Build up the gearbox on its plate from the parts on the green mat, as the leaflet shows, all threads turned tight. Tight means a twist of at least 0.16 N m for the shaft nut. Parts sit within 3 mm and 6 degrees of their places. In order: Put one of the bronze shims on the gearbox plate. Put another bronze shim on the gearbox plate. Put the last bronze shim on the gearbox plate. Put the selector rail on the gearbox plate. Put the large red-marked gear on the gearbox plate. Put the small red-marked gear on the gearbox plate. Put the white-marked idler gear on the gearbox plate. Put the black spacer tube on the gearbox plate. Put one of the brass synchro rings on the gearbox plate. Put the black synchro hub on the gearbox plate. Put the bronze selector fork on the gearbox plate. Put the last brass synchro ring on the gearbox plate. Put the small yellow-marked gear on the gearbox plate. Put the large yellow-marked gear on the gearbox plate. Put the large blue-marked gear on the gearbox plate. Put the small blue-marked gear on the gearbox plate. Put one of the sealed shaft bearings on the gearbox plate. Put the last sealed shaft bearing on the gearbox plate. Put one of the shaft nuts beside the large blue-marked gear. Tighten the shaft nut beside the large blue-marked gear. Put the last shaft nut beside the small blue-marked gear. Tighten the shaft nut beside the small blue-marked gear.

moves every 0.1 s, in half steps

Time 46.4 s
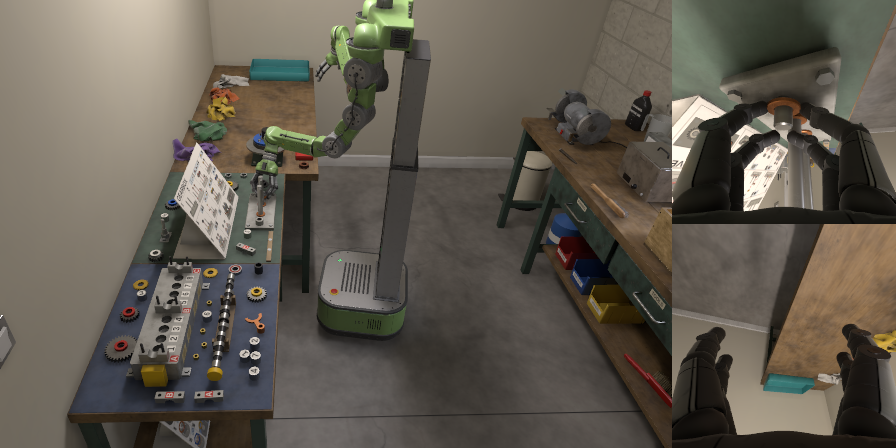C535 R500726894487593535407501464126t518426647i518574647m482574647r482426647e532713813 L429793706483580443596500471033t519524646i518475647m482488643r482512643e508730707

Lt500501500i500501500
Li500499500m500499500r500501500
L500500497t500502500i500499500m500498500r500502500
Lt500502500i500498500m500497500r500503500
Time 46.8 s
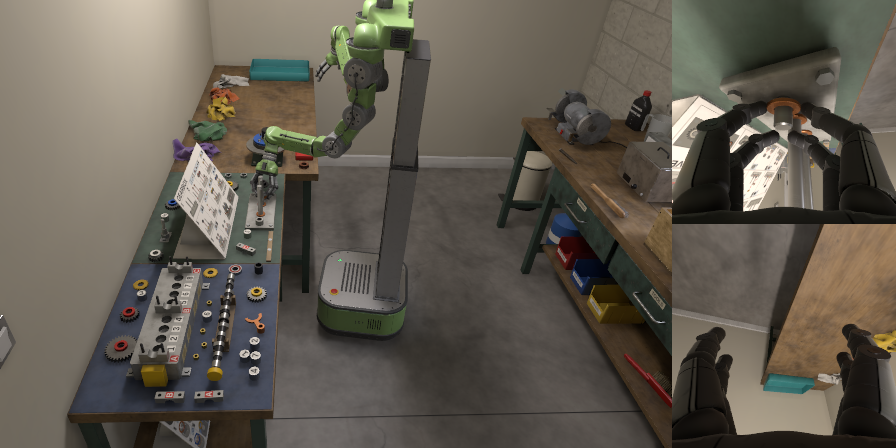C535 R500726894487593535407500464126t518426647i518574647m482574647r482426647e532713813 L429793706483580443596500471036t519526646i518474647m482487643r482513643e508730707

Lt500503500i500497500m500496500r500504500
Lt500506500i500492500m500487502r500513502
Li500492500m500486503r500514503
L501500499t500505500i500492500m500488503r500512503
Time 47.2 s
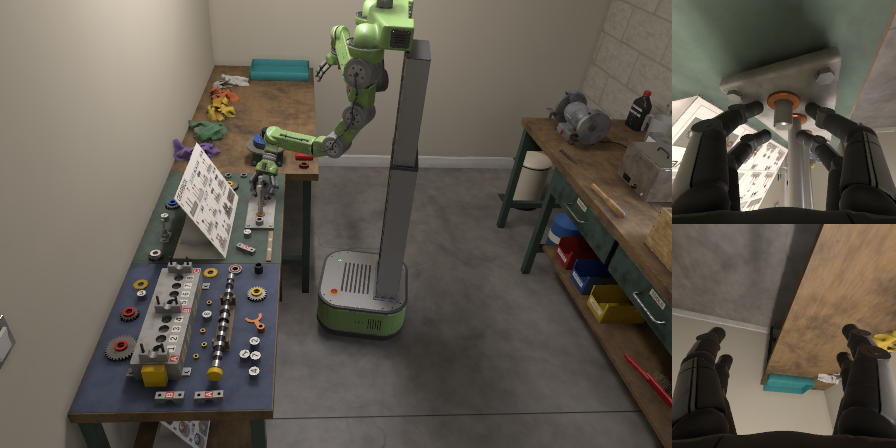C535 R500726894487593535407501464126t518426647i518574647m482574647r482426647e532713813 L429793706483580443596500471047t519531646i518468646m482475645r482525645e508730707

Lt500502500i500494500m500493501r500507501
L501492499m500496501r500504501
L501476499
L500474497i500500501
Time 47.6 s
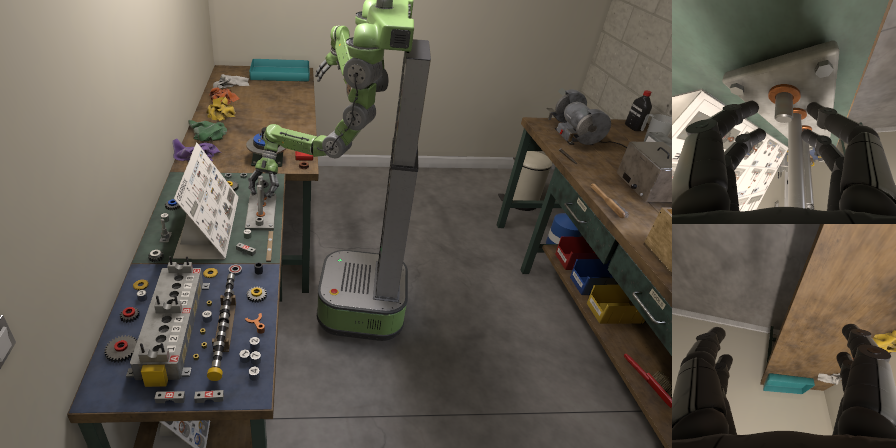C535 R500726894487593535407501464126t518426647i518574647m482574647r482426647e532713813 L429790707482580443596501471053t519533646i518464646m482470647r482530647e508730707

L503486497t500496499i500506499m500505499r500495499
Lt500498500i500502500m500499500r500501500
Lt500499500i500501500m500501500r500499500
Li500502500m500497500r500503500
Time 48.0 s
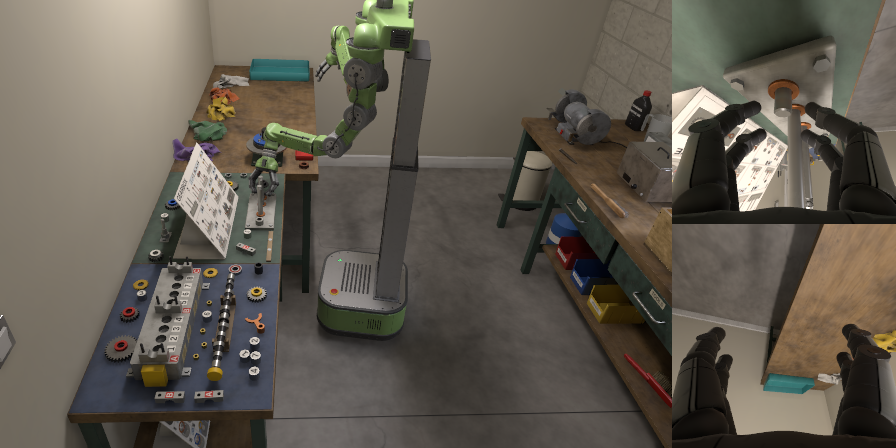C535 R500726894487593535407501464126t518426647i518574647m482574647r482426647e532713813 L429790706483580443596500471048t519531646i518466646m482471646r482529646e508730707

Rt500505500i500495500m500495500r500505500 L501488504500508500500i500503500m500498500r500502500
Rt500511500i500489500m500489500r500511500 L502470517500522500500
Rt500512500i500489500m500489500r500511500 L504444529501538499500
Rt500510500i500489500m500489500r500511500 L505420533506552497500
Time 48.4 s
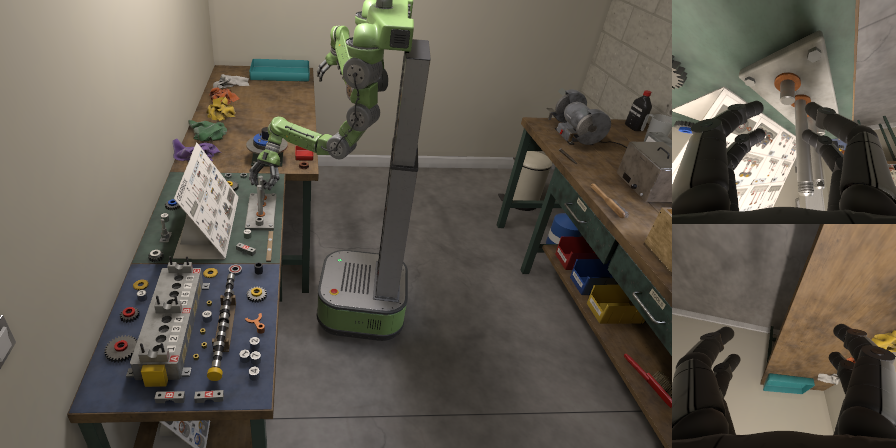C535 R500726894487593535407501464109t518438647i518563647m482563647r482437647e532713813 L429781711472581448588500452046t519531646i518469646m482469646r482531646e512730706

Rt500507500i500489500m500489500r500511500 L503402524509556495500
Rt500505500i500489500m500489500r500511500 L498394504512552489500
Rt500505500i500489500m500489500r500511500 L492396480516540485500
Rt500506500i500489500m500489500r500511500 L487404453518526481500
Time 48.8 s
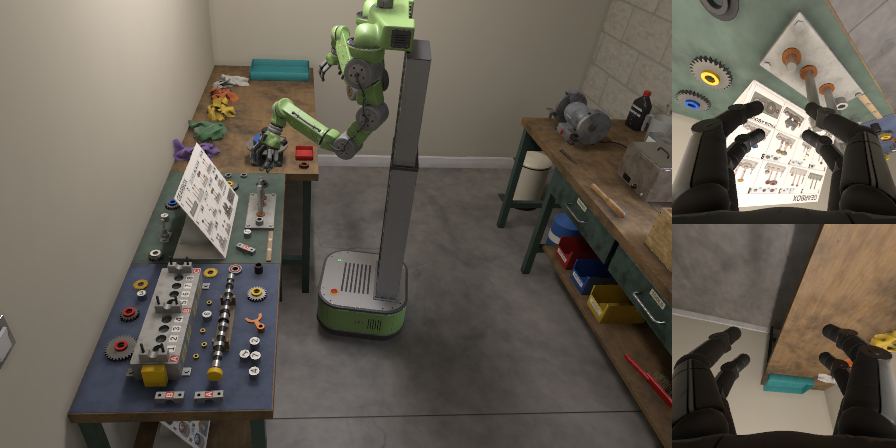C535 R500726894487593535407500464089t518445647i518550647m482550647r482450647e532713813 L428759711464588469566500425046t519531646i518469646m482469646r482531646e518728701

Rt500507500i500489500m500489500r500511500 L486414431518512478500
Rt500508500i500489500m500489500r500511500 L490424417518500478500
Rt500509500i500489500m500489500r500511500 L495434408517494480500
Rt500509500i500488500m500488500r500512500 L499442401515490481500
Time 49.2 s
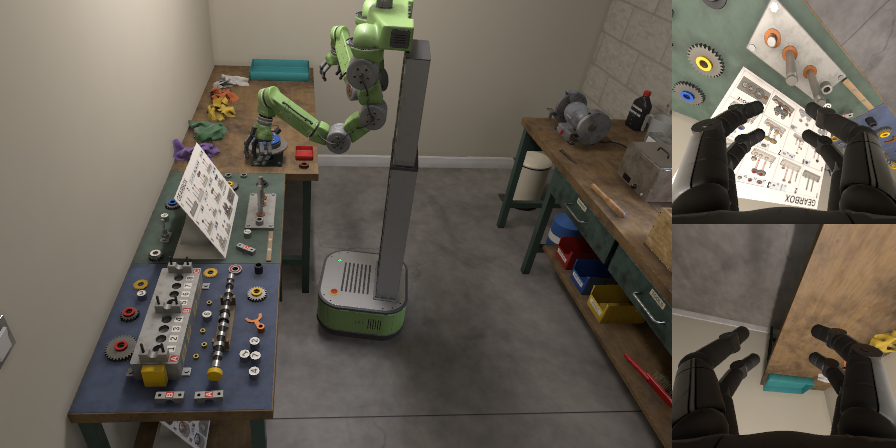C535 R500726894487593535407501464066t518455647i518537647m482537647r482463647e532713813 L426744694478596481566500425046t519531646i518469646m482469646r482531646e510720699

Rt500509500i500488500m500488500r500512500 L505450398515488484500
Rt500509500i500489500m500489500r500511500 L512456397512486486500
Rt500512500i500494500m500494500r500506500 L519462396509486489500
Rt500512499i500496499m500496499r500504499 L525466396506486492500
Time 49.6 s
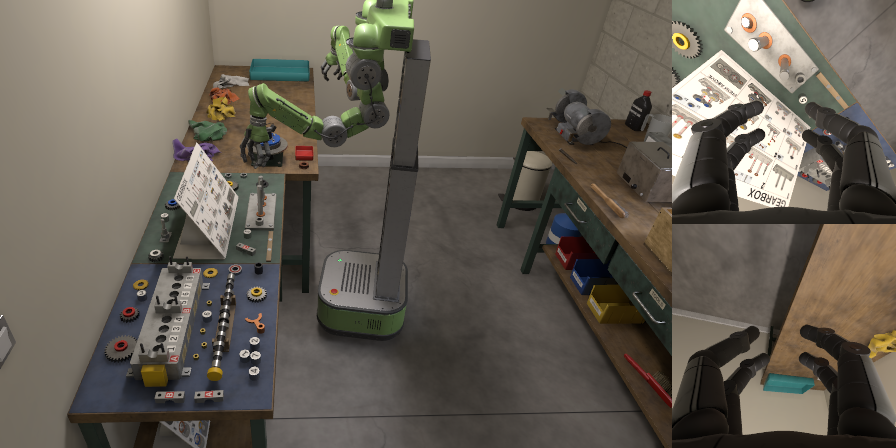C535 R500726893487593535407500464042t518468647i518526647m482526647r482474647e532713813 L429735672489599489573501432046t519531646i518469646m482469646r482531646e503710693

Rt500505499i500492498m500492498r500508498 L532470398503488494500
Rt500517494i500472489m500472489r500528489 L540474399500488497500
Rt500504500i500501500m500501500r500499500 L547478403499490501500
Rt500514496i500487495m500487495r500513495 L553480406496492504500
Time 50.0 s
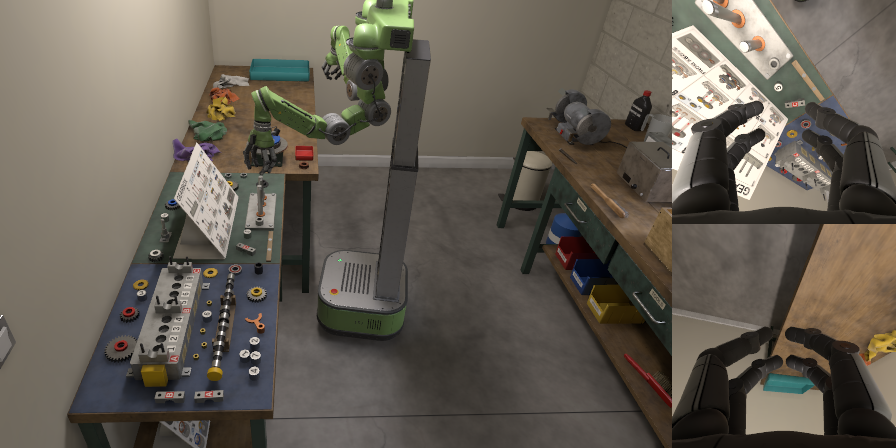C535 R500726893487593535407501464017t518480644i518513643m482513643r482487643e532713813 L437730651490599489578501438046t519531646i518469646m482469646r482531646e504704687

Rt500495503i500515505m500515505r500485505 L558484407491492505500
L561486410488494505500
L564488412488496505500
L567492413487496506500
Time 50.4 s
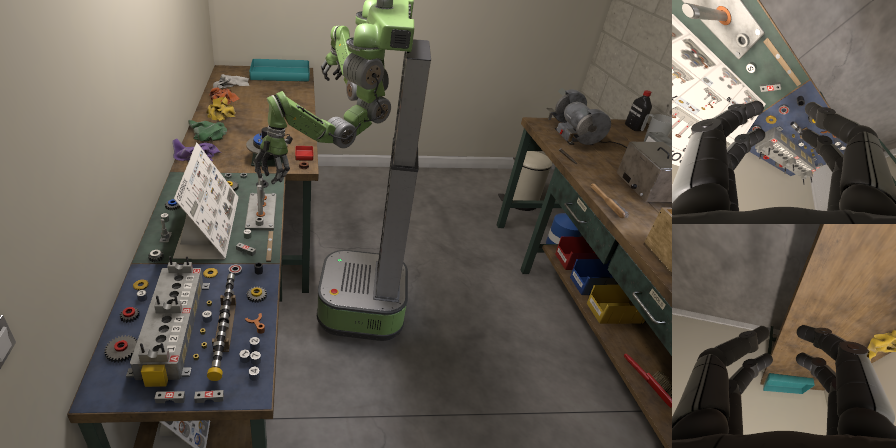C535 R500726893487593535407501464031t518476647i518523646m482523646r482477646e532713813 L450727631486597482581500441046t519531646i518469646m482469646r482531646e509706683

L569494413485496508500
L571494417484496509500
L564496428484498509500
L552498444488498508500
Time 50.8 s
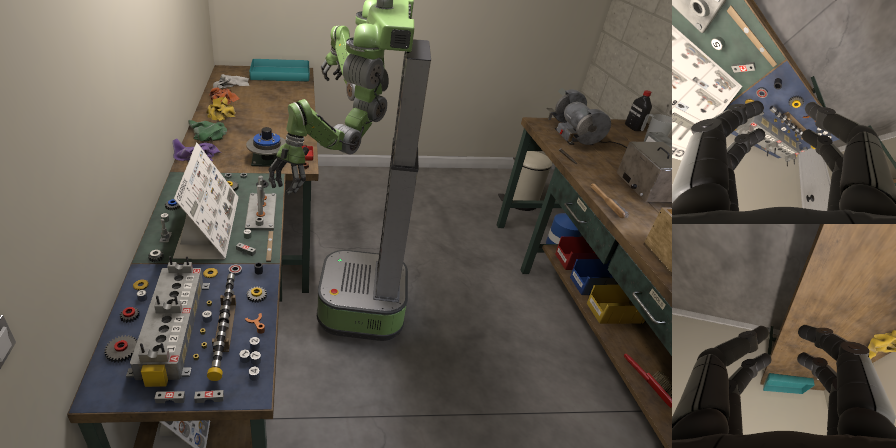C535 R500726893487593535407501464032t518476647i518524647m482524647r482476647e532713813 L464726614480594472582500442046t519531646i518469646m482469646r482531646e514711681

L534498466493498504500
L516498485
L503498497497500500500
hold
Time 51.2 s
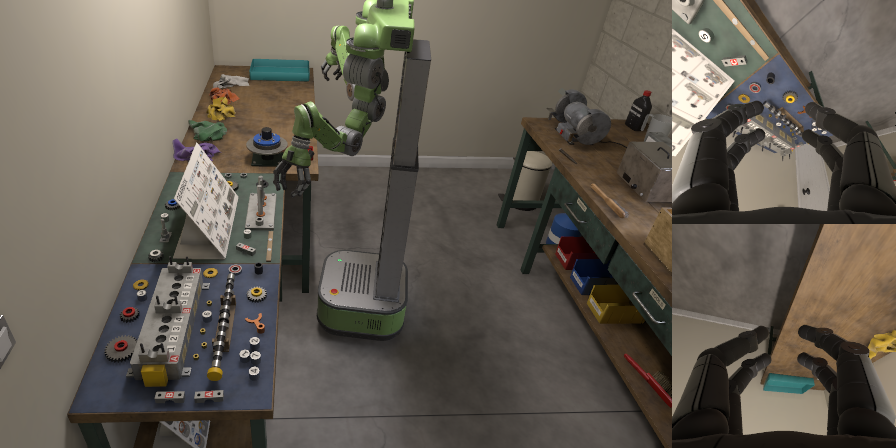C535 R500726893487593535407501464032t518476647i518524647m482524647r482476647e532713813 L466725610479593469582500443046t519531646i518469646m482469646r482531646e516713680

hold
L503500500
hold
R504500502 L503500500
hold
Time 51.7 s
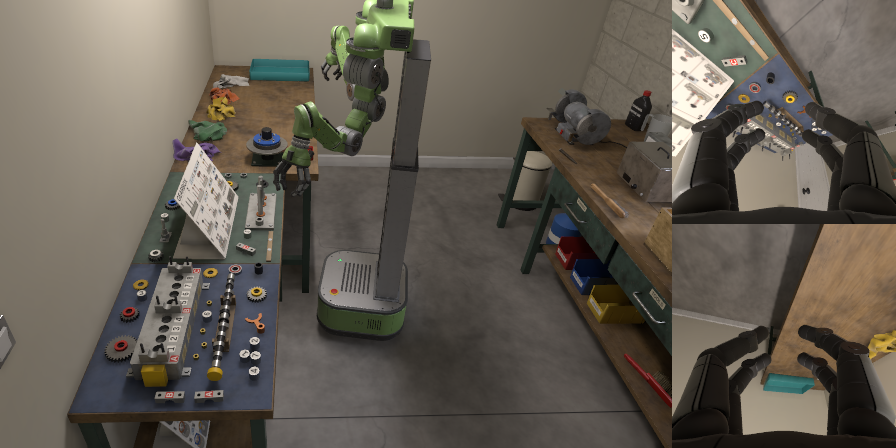C535 R500726893487593535407501464032t518476647i518524647m482524647r482476647e532713813 L467726611479593469582500443046t519531646i518469646m482469646r482531646e516713680

R501500501
hold
hold
L503500500 B500501501
B500507509
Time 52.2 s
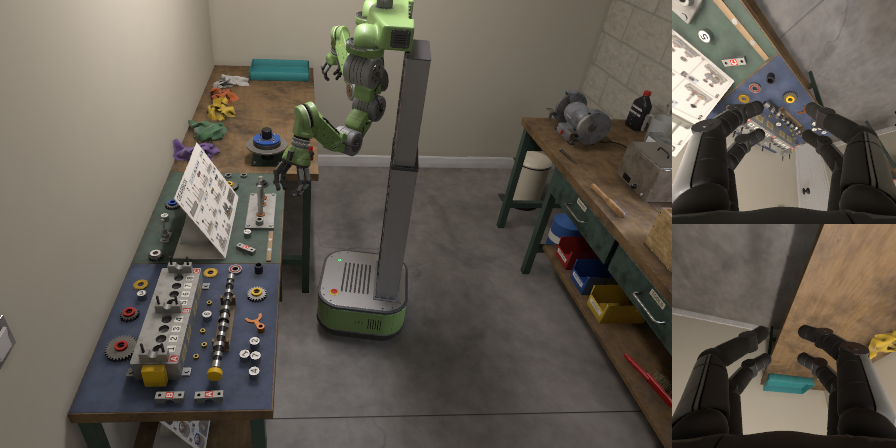C535 R500726894487593535407501464032t518476647i518524647m482524647r482476647e532713813 L467726611479593469582500443046t519531646i518469646m482469646r482531646e516713680

B499518524
B498531542
B497542555
B496548564
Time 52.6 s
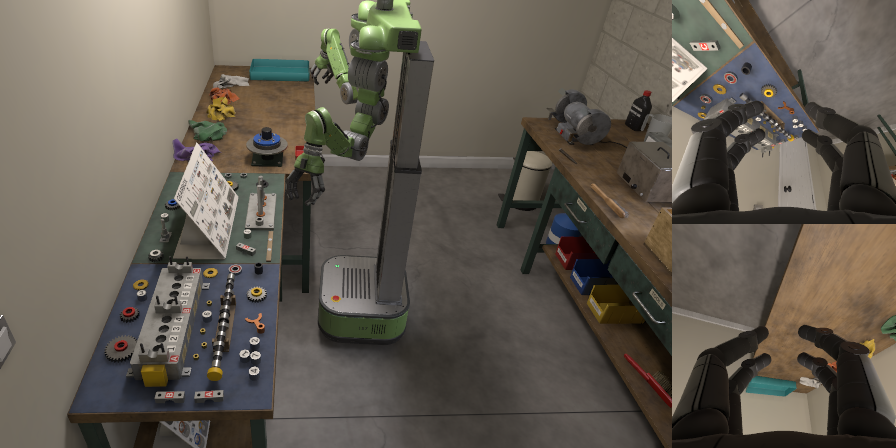C535 R483727877483593533411500454032t518476647i518524647m482524647r482476647e524713798 L482725592483592466588499452046t519531646i518469646m482469646r482531646e522713664

B495550566
B495548563
B496542555
B497531543
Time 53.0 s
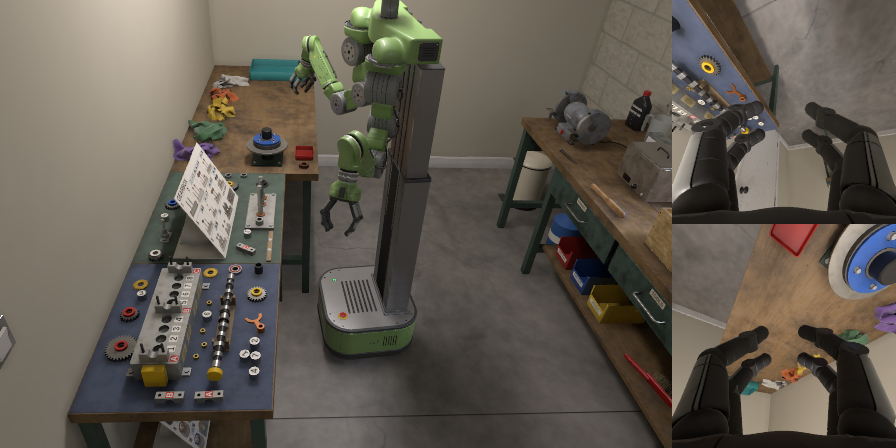C535 R460725837477592531422501438032t518476647i518524647m482524647r482476647e514713772 L512727557489593465595500469046t519531646i518469646m482469646r482531646e538713640

B499518527
L496492514 B501507511
B508504508
B519507517
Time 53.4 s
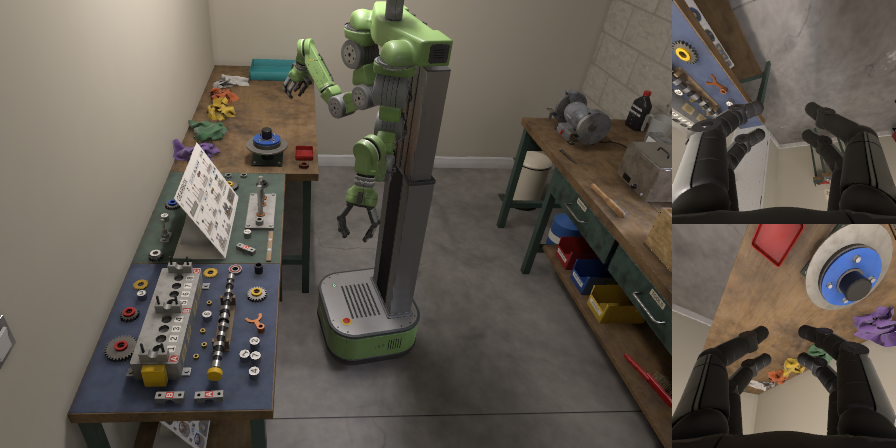C535 R454726829475593528425500434032t518476647i518524647m482524647r482476647e511713764 L521725552490593463597500475046t519531646i518469646m482469646r482531646e543713634

B531514530
B540520541
B548524548
B552526552
